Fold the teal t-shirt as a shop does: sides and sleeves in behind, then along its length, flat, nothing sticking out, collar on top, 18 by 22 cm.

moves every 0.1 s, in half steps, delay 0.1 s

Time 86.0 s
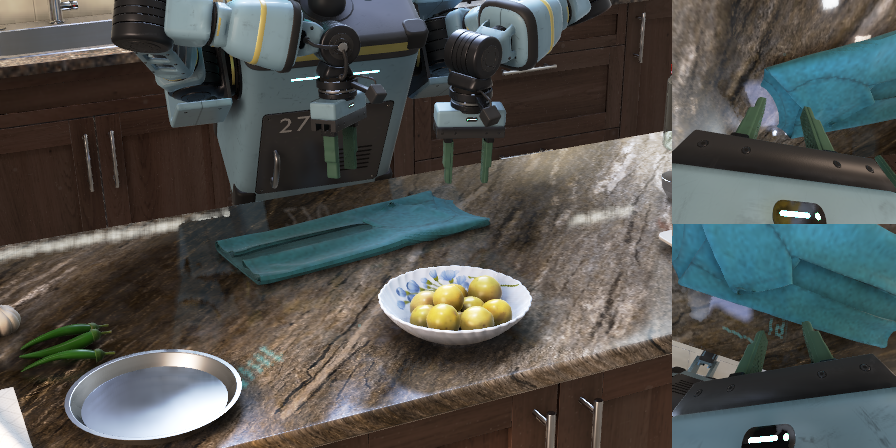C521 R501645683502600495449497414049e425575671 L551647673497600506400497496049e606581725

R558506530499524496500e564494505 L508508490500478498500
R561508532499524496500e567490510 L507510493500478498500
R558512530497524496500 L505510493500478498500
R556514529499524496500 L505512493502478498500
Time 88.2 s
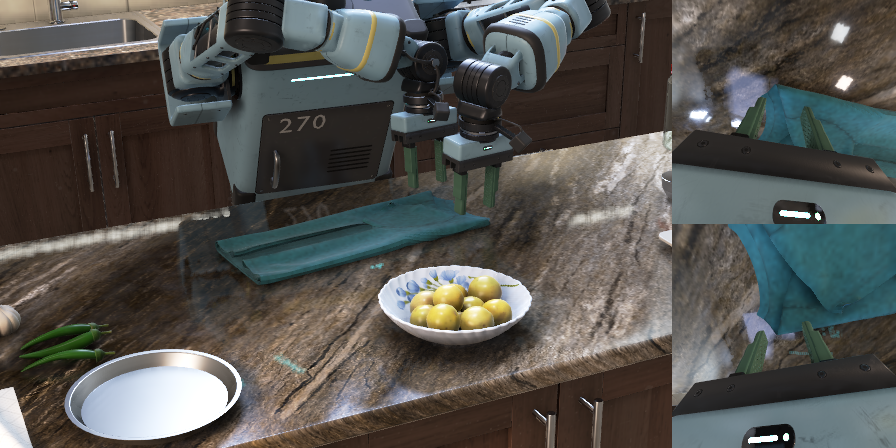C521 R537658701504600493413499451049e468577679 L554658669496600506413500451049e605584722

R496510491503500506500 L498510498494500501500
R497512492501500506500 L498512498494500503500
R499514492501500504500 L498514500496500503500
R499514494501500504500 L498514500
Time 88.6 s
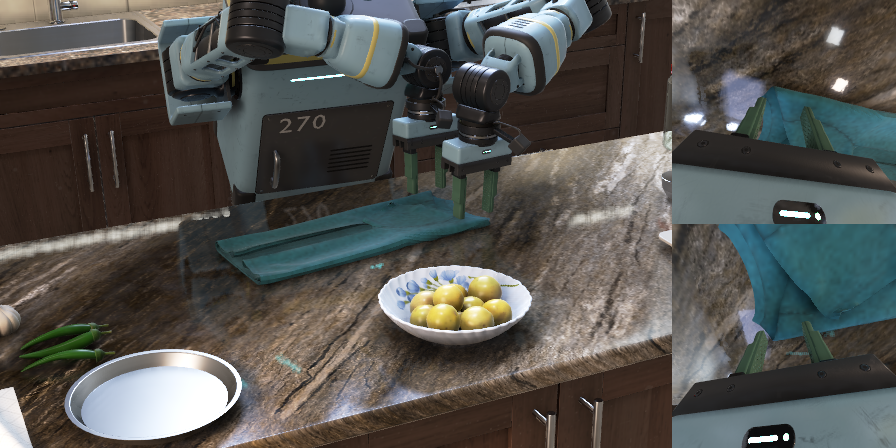C521 R537660698500600494413497451049e468580678 L554661669495600502413497451049e606585723

R499514496 L500514500498500500500
R500514500 L500512500
R500514502 L500512500498500502500
R500514500 L500510500
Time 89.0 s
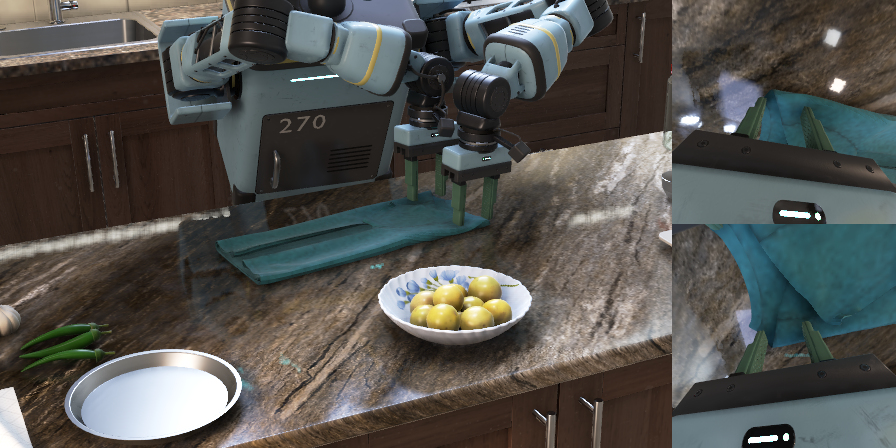C521 R537663698498600495413495451049e469582677 L553664669495600501413496451049e607586722

R500512498 L500508500
L500506500
R500502500498500502500 L500506500
hold
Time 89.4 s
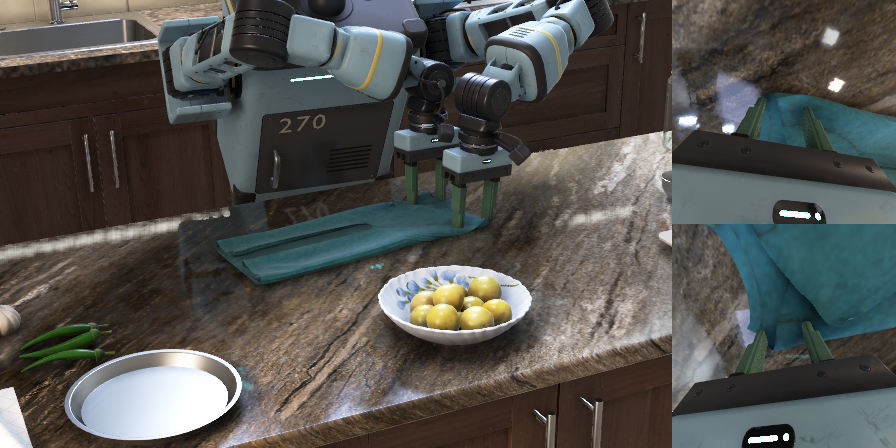C521 R537665698498600495413496451049e470583677 L553665669494600500413495451049e607587722

hold
R497502496 L498506498
R495502497500500500494 L495506497500500500494
R493502495 L493506497
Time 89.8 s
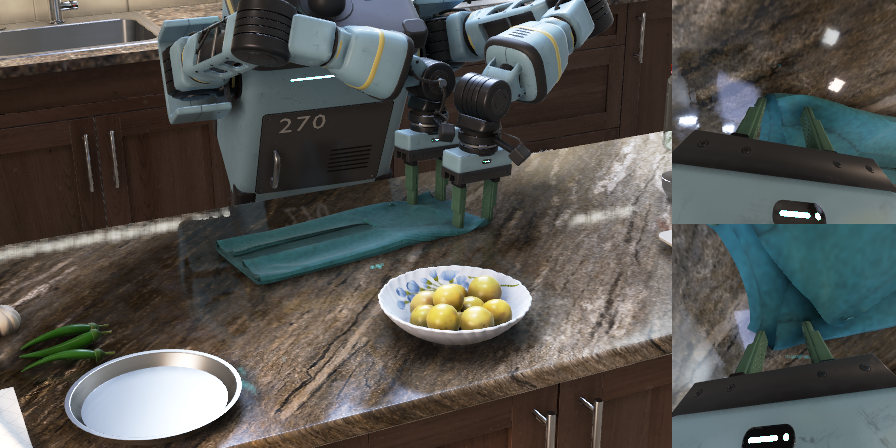C521 R537665698497600494413494451049e470583677 L553665669494600500413495451049e607587722

R493502495500502500492 L493506497500500502495
R495502495 L493506497
R495502497500500502495 L495506497500500500494
R493502497 L495506497
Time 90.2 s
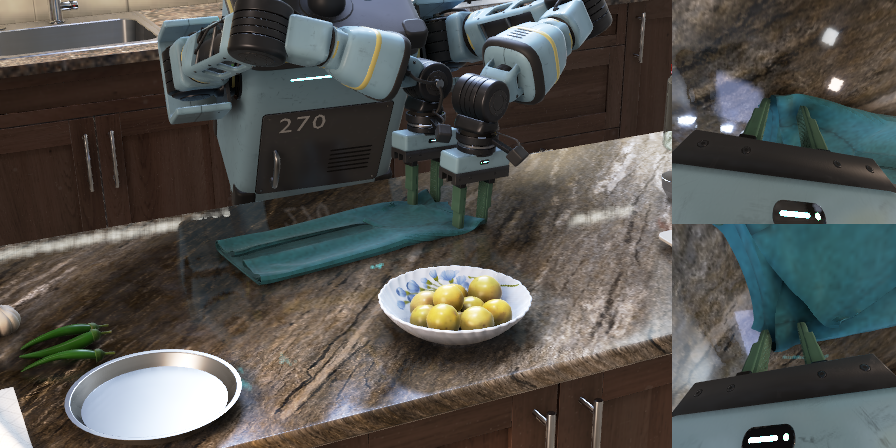C521 R536665697497600494413494451038e469583677 L552665668493600500413494450038e606587722

R493502497498500500494 L495506497500500502494
R493502495498500500500 L493506497
R495502497500500502495 L493506497498500502495
R495504497 L493506495
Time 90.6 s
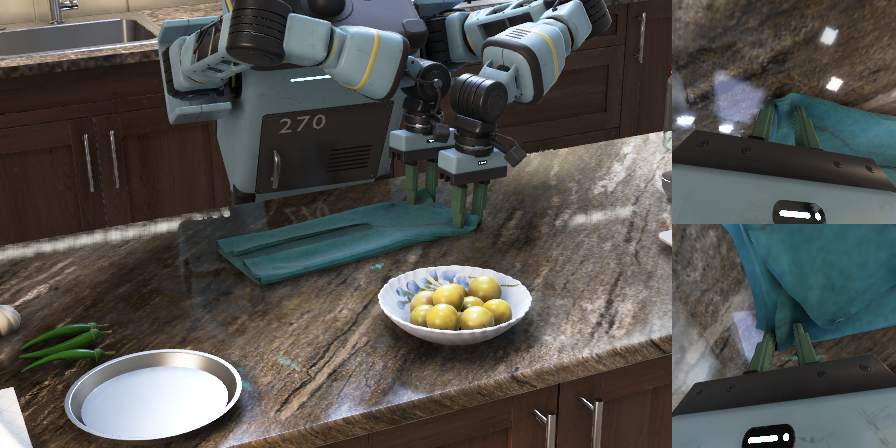C521 R534665696496600493413493451027e468582677 L551665667492600500413493450027e606587721

R495504497500500500494 L495506497500500500494
R493502495 L495506497
R493502497500500502493e498492502 L495508497500500502494
R495504497 L495506497
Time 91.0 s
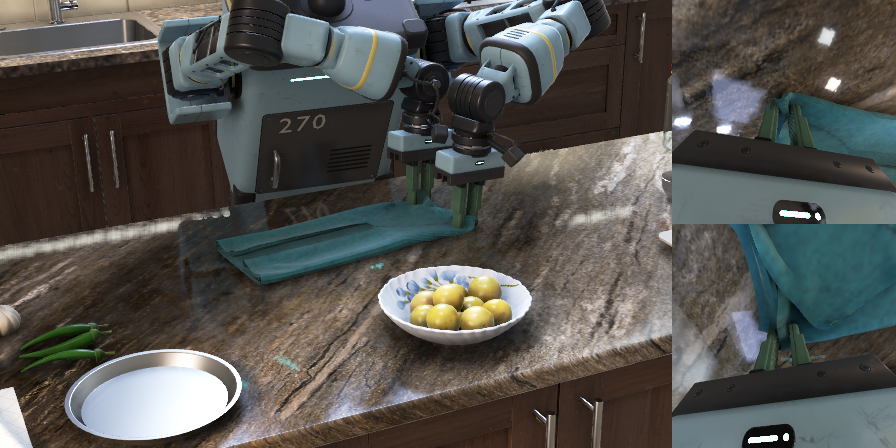C521 R533665696495600493413493451017e468582676 L550665667492600499413492451016e605588721

R498504498498500502497 L498506498500500502495
hold
L500508500
hold
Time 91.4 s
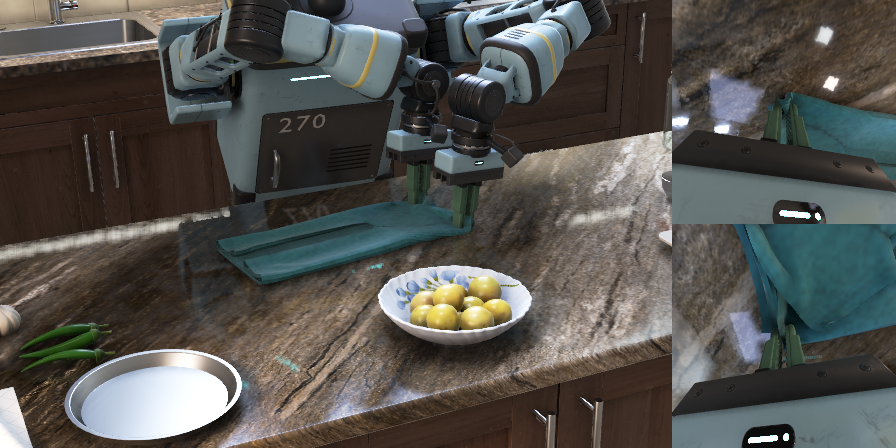C521 R533665695494600492413491451008e468581677 L549664666490600498414491451008e605588720

R498504500500500502500 L500508500500500500500
hold
R500504500
hold
hold
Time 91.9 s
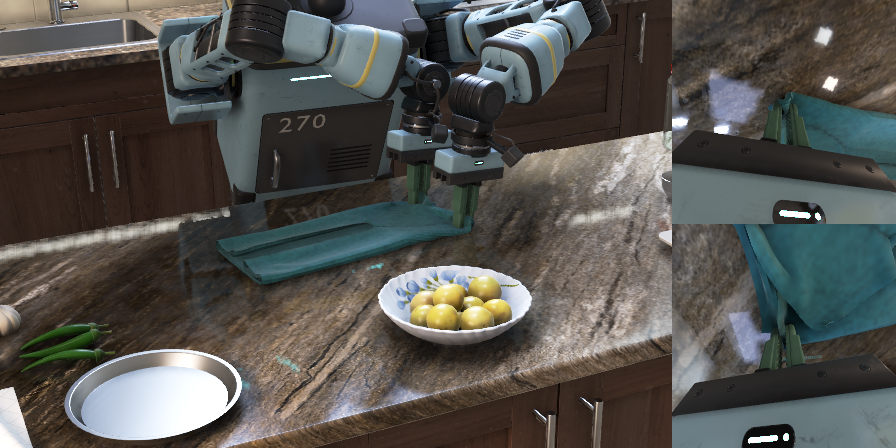C521 R533665695493599492413490451008e468581677 L549664666490599498414490451008e605588721

R498498500501500496500 L500502500504500497500
R496492499503500491500 L498496498505500493500
R495486497504500489500 L495488497506502489500
R496482499506498487500 L493482497508502488500e469480483
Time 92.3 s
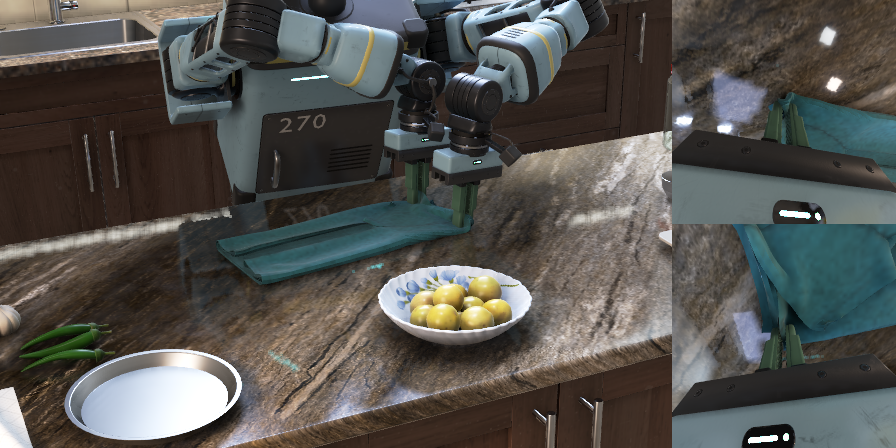C521 R532664695497600493413494451007e466580676 L549664666494600500413494451007e604587720

R496478499505498485500 L493480495508500486500
R493476497505498485500 L493478495507500484500
R493476497507500484500 L493476495509500484500
R493478495507500482500 L493476495509500484500
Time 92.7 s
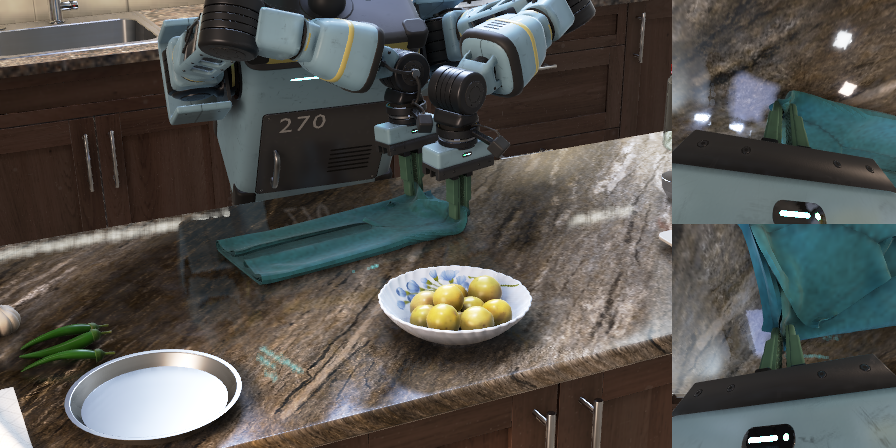C521 R531659694509600497413506450007e458579673 L547659665504600506413507451007e597583716

R491478496509498482500 L491476494509502482500
R489476496509498482500 L489476494509502482500
R489476496509498482500 L489476494509500482500
R489478494507498482500 L491476494509500484500
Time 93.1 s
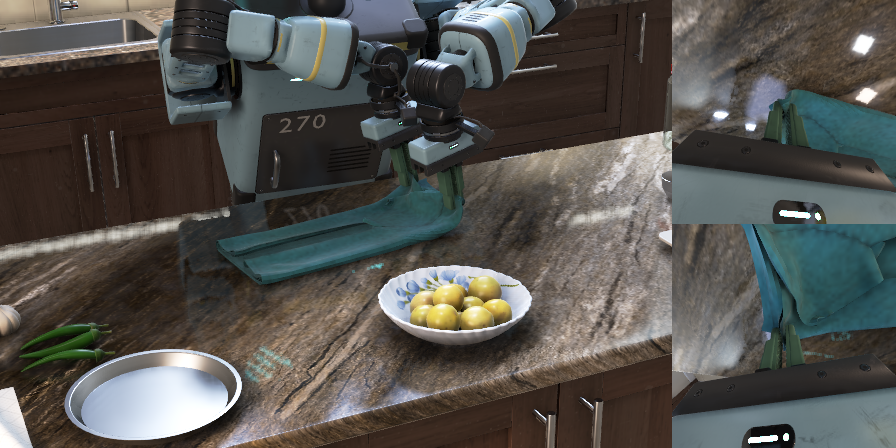C521 R529654693522597503416521451007e447580670 L545654664517598513415521453007e588580712

R489480494507498482500 L491478494509500484500
R489482494507498482500e452510492 L491480494509500484500
R491484496507498484500e456510494 L491482494509502484500
R491484496508498486500e459508495 L491484494508502486500
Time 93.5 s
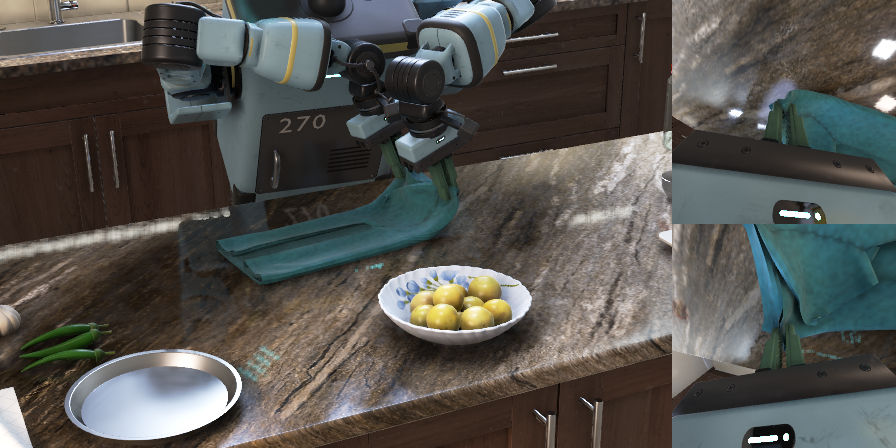C521 R527649692535593509420535451007e436582667 L543649663528594520418535455007e578579708

R491486496506498489500e462512495 L491486496506500489500
R491488497504498491500e473512497 L493490497504500489500
R496494499503500493500 L495494497503500493500
R500498498502500498500
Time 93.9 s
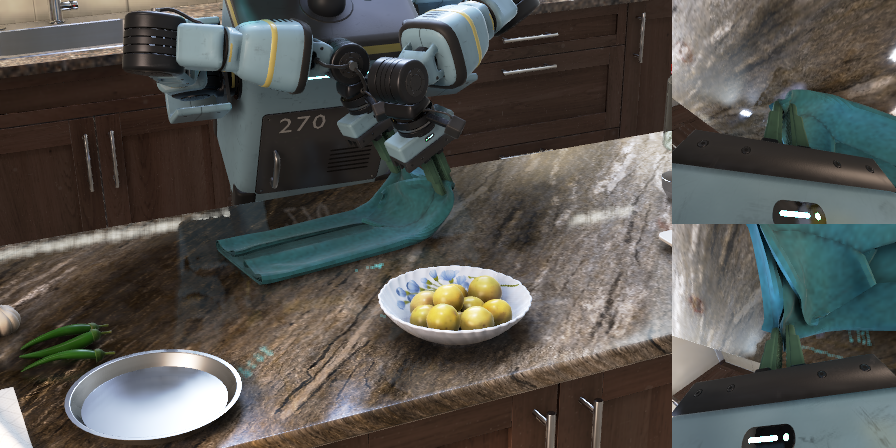C521 R525646691542590513424543452007e428584666 L541646662536590524421543457007e570579706

hold
hold
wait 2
B500499500
B501496500
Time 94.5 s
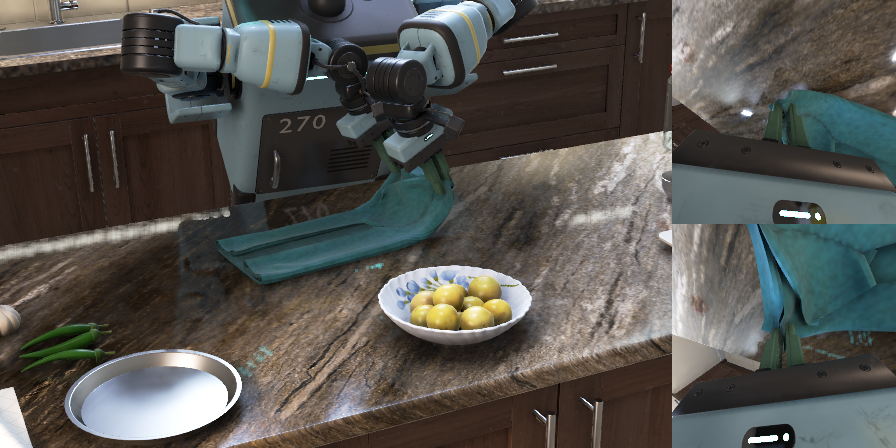C521 R525646691543589513424543452007e427584666 L541646662536590524421544457007e569579706

L500500500 B502491500
B504485500
B505480500
B506476500
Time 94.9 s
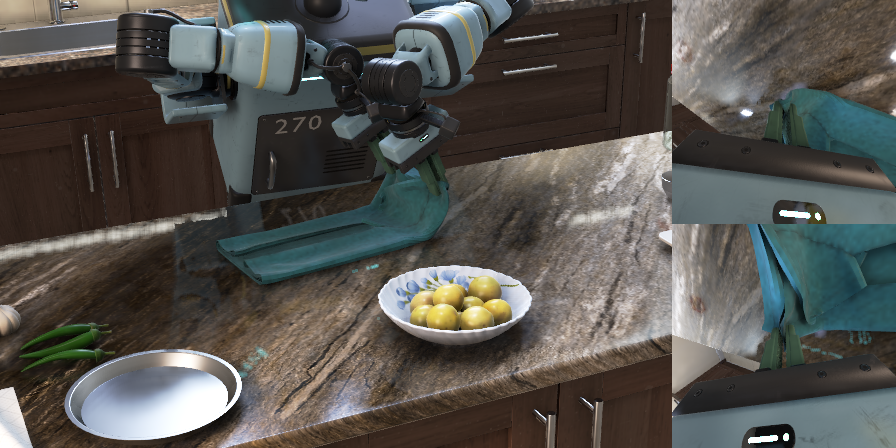C521 R522646689542590513424543452007e424584665 L538646660536590524421543457007e566579704

R498500500 B507473500
B508470500
B508467500
B508466500
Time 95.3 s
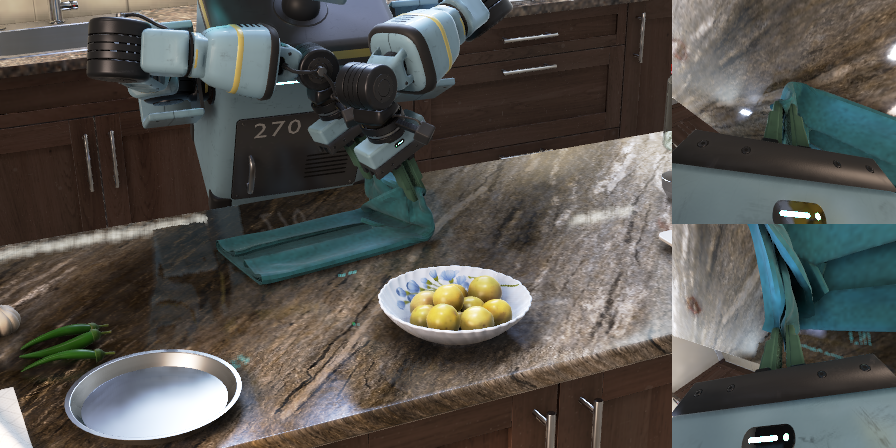C521 R511646683543590513424543452007e413584658 L527646654536590524421543457007e556579698

B509464500
B510463500
B509463500
B509465500
